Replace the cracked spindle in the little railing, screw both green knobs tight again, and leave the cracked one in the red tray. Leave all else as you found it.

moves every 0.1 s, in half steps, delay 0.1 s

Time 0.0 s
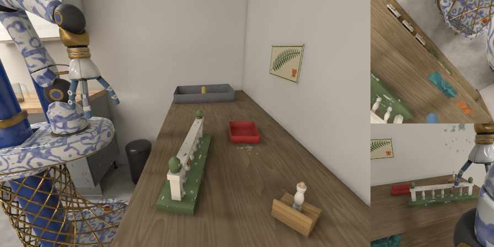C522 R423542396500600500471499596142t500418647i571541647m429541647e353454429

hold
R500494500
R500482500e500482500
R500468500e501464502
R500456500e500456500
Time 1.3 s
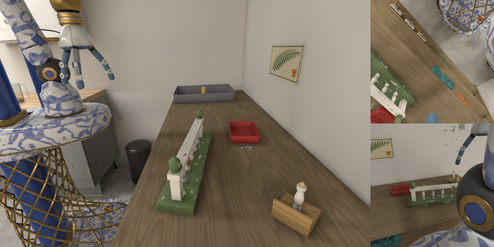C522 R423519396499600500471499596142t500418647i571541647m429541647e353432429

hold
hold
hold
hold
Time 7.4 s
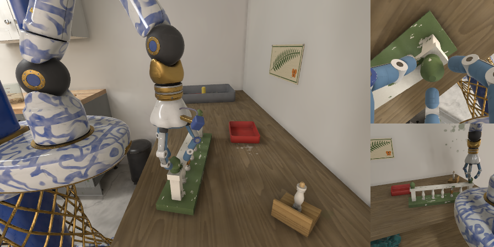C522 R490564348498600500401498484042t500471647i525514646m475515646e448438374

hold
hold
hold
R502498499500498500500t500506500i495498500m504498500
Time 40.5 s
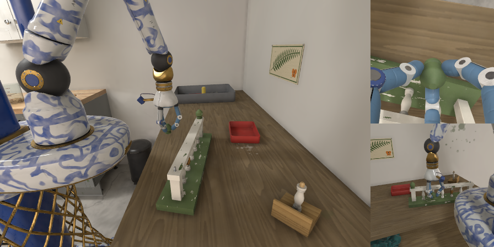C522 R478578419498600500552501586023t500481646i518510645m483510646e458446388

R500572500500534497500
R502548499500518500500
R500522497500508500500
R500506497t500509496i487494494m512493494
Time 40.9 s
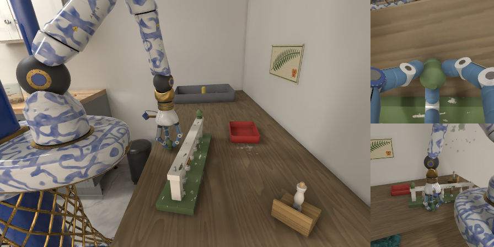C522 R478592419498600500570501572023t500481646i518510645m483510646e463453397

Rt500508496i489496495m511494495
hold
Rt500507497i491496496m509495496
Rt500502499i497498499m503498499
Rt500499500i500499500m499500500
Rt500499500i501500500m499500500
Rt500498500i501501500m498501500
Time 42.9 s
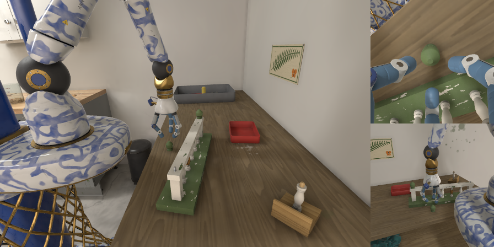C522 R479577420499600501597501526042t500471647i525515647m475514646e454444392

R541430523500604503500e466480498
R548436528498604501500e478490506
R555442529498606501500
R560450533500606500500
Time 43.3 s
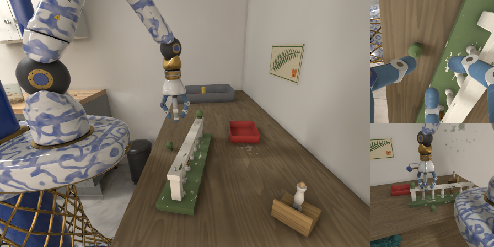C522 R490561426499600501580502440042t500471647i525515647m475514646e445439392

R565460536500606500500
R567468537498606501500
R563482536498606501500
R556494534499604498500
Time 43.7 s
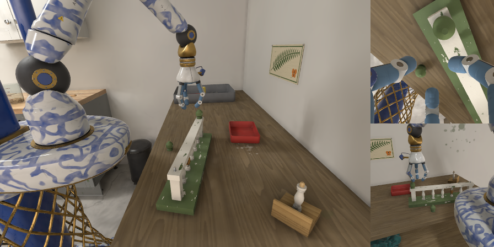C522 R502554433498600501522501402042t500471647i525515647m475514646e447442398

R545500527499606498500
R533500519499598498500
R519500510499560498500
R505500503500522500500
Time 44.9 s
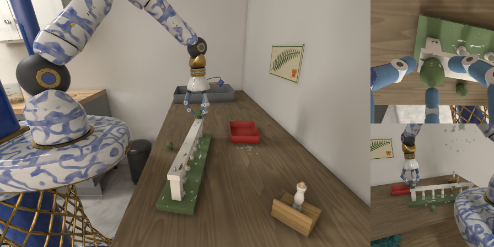C522 R511566438500600500447499415042t500471647i525515647m475514646e454453411

hold
R499500498
Rt500503500i498498500m502499500
R500498500500498500500t500505500i493496500m507496500
R500498500501496502500t500505500i494496500m508495500
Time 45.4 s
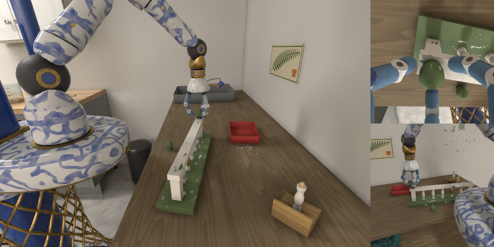C522 R511566438500600500447500415040t500472647i525514647m476514646e454453411

R500500500501494502500t500505500m504498500
R500500500500494500500t500505500i496498500m504498500
R500498500500494500500t500501500i499499500m501500500
R500500500500494500500t500503498i494497497m506497497
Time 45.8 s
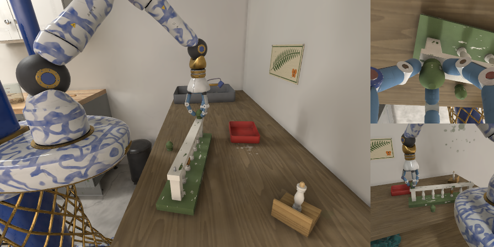C522 R511566438499600500451500413027t500478647i519511647m481511647e454453410

R500500500500486500500t500507496i489494494m511494494
R500500500500476500500t500505497i492496496m508495496
R500498500500466500500t500505498i492495496m510495496
R500498500500454500500t500506497i491494495m511495495
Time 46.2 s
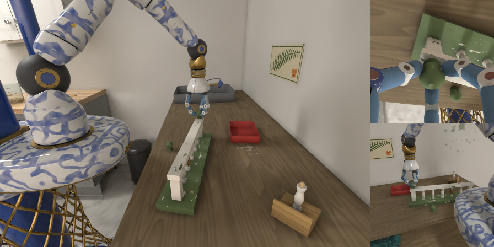C522 R511566438499600500464500407025t500479645i517510646m482509646e455453409

R500500500500436500500i490493495m513495495
R500500500500420500500t500507497
R500500500500404500500t500507497i489493494m513494494
R500500500500390500500t500509497i487492494m515493493
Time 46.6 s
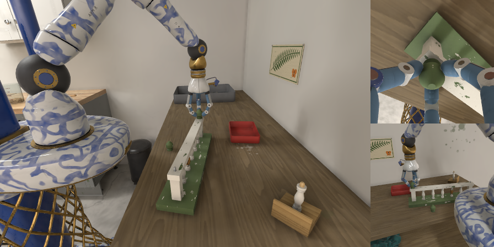C522 R511566438499600500506500400024t500479645i517510645m482509646e457452407

R500500500500386500500t500510496i486491493m516492492
R500500500500386500500t500511496i485491492m517492491
R499500498501386502500
R499500498500384503500
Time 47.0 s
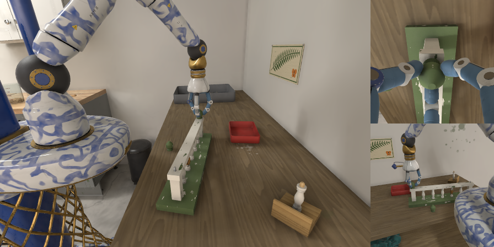C522 R511566438500600500585500448023t500480645i517510646m483509646e461452399

R500502500500384500500e524506466
R499502498500386500500
R499502498500386500500
R500502500500386500500
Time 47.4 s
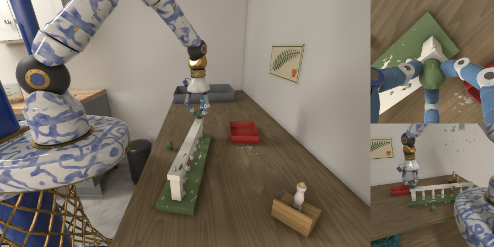C522 R511566438500600500595500532023t500480645i517510646m483510646e466453393

R499502498501384502500
R500502497500384503500
R499502498498386501500
R499502498500386500500
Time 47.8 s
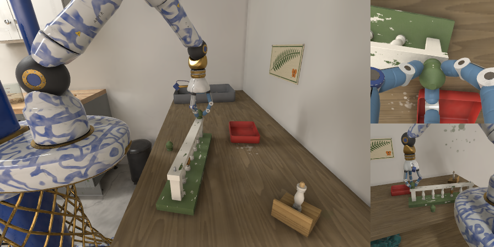C522 R511566438499600500536500593023t500480645i517510646m483510646e470456387

R499502498500386500500
R499502498500386500500
R499502498501384502500e524524466
R499502498501384502500
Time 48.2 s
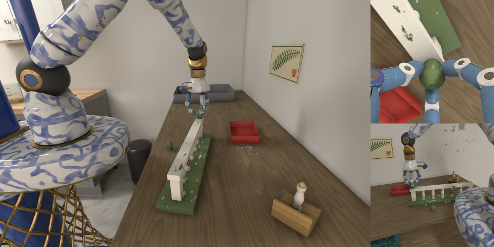C522 R511566438500600500452500588023t500480645i517510645m483509646e474459380

R499502498500384500500
R499502498500384500500
R499504498500386500500
R499504498500394500500
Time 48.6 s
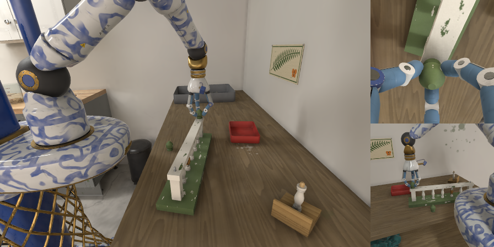C522 R511566438499600500404500530023t500480645i517510645m483509646e477463375

R499502498500434500500i485490492m518493491
R499502498500476503500
hold
hold
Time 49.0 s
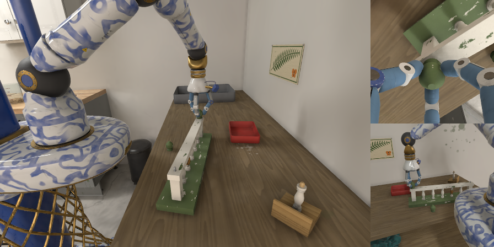C522 R511565438499600500402499478023t500480646i517509645m483509646e480466372

R499504498500504500500t500508496i489493494m513495494
R499504498500508500500t500503499i496498498m505498498
R499502498500518500500t500499500i501500500m499500500e501500502
R499502498498534501500t500499500i501501500
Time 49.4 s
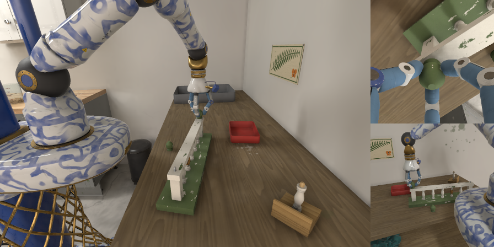C522 R511565438499600500402499482025t500479646i518509646m482510646e480466372

R499502498498568501500t500498500i501501500m498501500
R500502500499600498500t500498500i502502500
R500500500499616498500m499500500
R503498500500618500500i501501500
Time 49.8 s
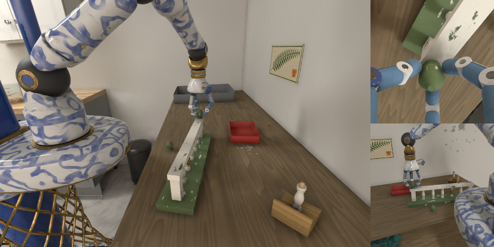C522 R511566438499600500408500539030t500477646i520511646m480512646e476462377

R503498500500618500500
R500500500500618500500m499500500
R500500500500616500500t500499500i501501500m499501500e483486526
R500498500499616498500
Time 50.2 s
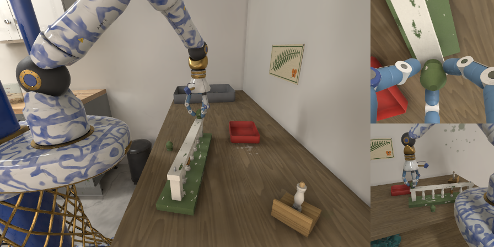C522 R511566438499600500473500596031t500476646i520511646m479512646e472458383

R500498500500616500500m499501500
R500498500500618500500
R500500500500616500500i501501500
R500498500500616500500t500499501i501501501
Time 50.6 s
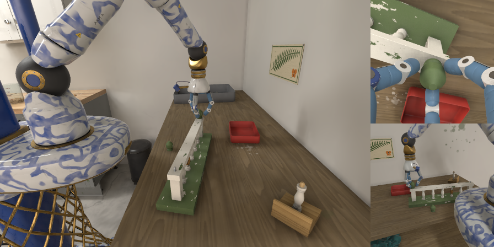C522 R511566438499600500558500582033t500475646i521512646m478513646e467455390

R500498500500616500500
R500498500500618500500
R500500500500618500500m499500500
R500500500500616500500e487496525
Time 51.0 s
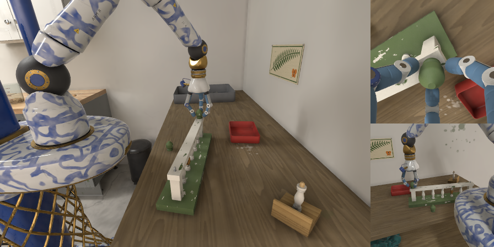C522 R511566438499600500600501507035t500474647i522513647m478513646e463453396

R500500500499616498500
R500500500499618498500
R500498500500618500500
R500498500500616500500
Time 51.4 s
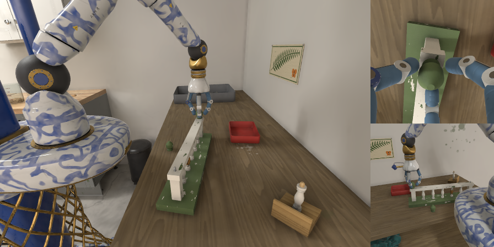C522 R511566438499600500568500427036t500474647i522513647m478513646e459452402

R500498500500616500500
R500500500500616500500
R500500500499618498500
R500500500499608498500
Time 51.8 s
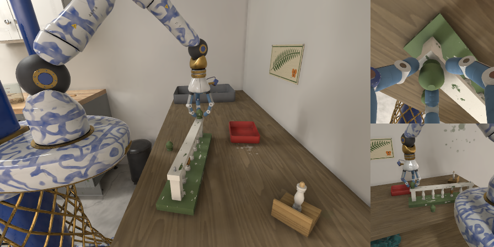C522 R511566438499600500486500401036t500474647i522513647m477513646e455453409

R498498501500566500500
R499500498500524500500
hold
hold
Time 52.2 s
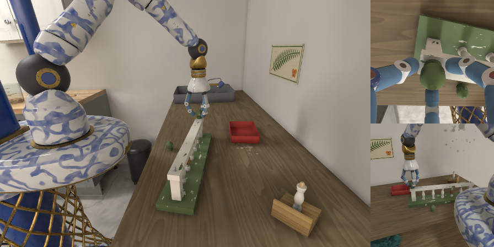C522 R511566438499600500447499415036t500474647i522513647m477513646e454453411

R498498501500496500500t500503500i498498500m502499500
R498496501500494500500t500506500i496497500m504498500
R499496498500494500500i496497500
R499498498500494500500t500504500i496498500m504498500
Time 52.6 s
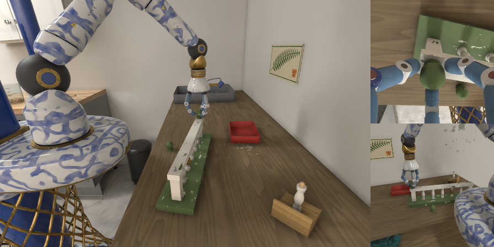C522 R511566438499600500449499414030t500478647i520511647m480511646e454453411

R500502500500486500500t500502499i497499499m502499499
R500502500500472500500t500506497i493496497m506497497
R500502500500436500500t500509495i489493494m510495495
R500500500500402500500t500510496i489492494m511494495
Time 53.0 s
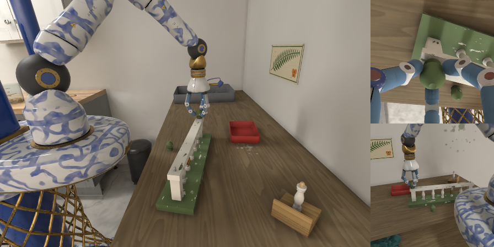C522 R511566438499600500466499406025t500480646i517511646m481510646e455453409

R499500498500386500500i489492494m512494495e521498466
R499500498500382500500t500511496i488491494m513493494
R500500497500382503500t500512495i487490493m515493493
R502500499500384503500i486490492
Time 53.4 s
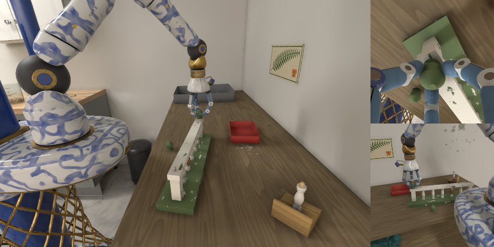C522 R511566438500600500539500408024t500480646i517510646m482510645e458452404

R500500500501384502500
R500500500500382500500
R502500499500382500500
R502500499501384502500
